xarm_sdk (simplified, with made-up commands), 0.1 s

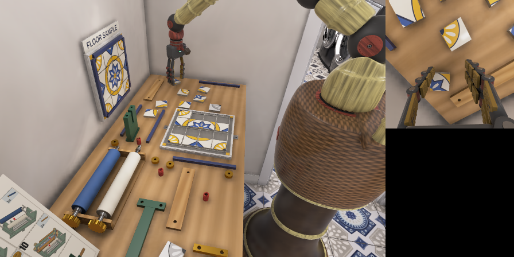R 756 -296 62, 0 1 -100, 39 92 1, 66. Base. Camera 283 793 646, 25 -75 -62, -94 -34 3
arm.set_servo_cartesian([756.3, -296.2, 62.3, 179.5, -0.3, 157.1])
arm.set_gripper_position(425)
base.move(0.0, 0.0, 0.0)

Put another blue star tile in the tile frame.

arm.set_servo_cartesian([784.5, -333.8, 51.7, 180.1, -0.1, 152.6])
